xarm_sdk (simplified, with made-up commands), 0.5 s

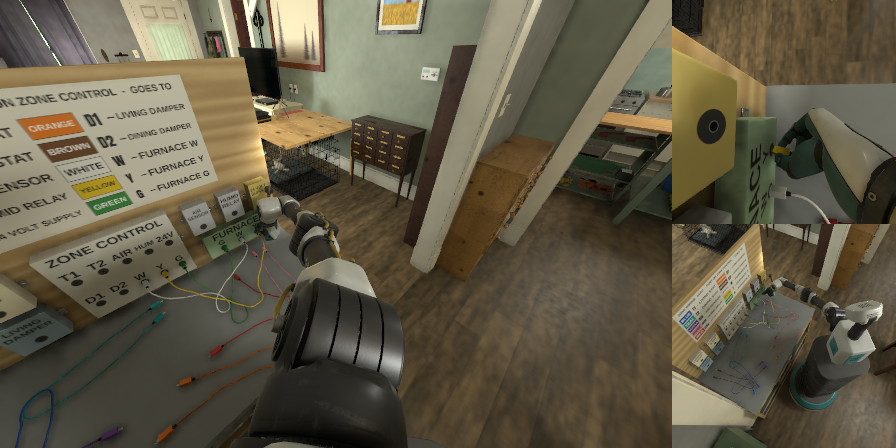R 402 -763 927, 81 -8 -58, -54 -46 -70, 0, tips 14 37 123, 16 58 125, 7 45 63, -11 43 56, -22 42 51. Base. Head -83 39. Camera -3 -90 1554, 9 -77 -63, -99 -12 0
arm.set_servo_cartesian([402.2, -763.4, 927.1, -129.7, -24.8, -76.3])
arm.set_gripper_position(1)
arm.move_thumb(13.7, 36.6, 123.2)
arm.move_index(16.0, 58.3, 124.7)
arm.move_middle(6.7, 45.1, 62.7)
arm.move_ring(-10.5, 43.4, 56.0)
arm.move_little(-22.1, 41.8, 51.0)
base.move(0.0, 0.0, 0.0)
head.move(-83.1, 39.1)

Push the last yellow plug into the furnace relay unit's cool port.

arm.set_servo_cartesian([410.6, -767.4, 927.8, -129.4, -24.9, -77.2])
arm.set_gripper_position(0)
arm.move_thumb(17.7, 57.6, 115.2)
arm.move_index(19.8, 37.2, 115.8)
arm.move_middle(6.6, 44.6, 63.1)
arm.move_ring(-10.2, 43.2, 56.0)
arm.move_little(-21.5, 41.6, 51.2)
base.move(0.0, -0.1, 0.0)
head.move(-83.0, 39.1)
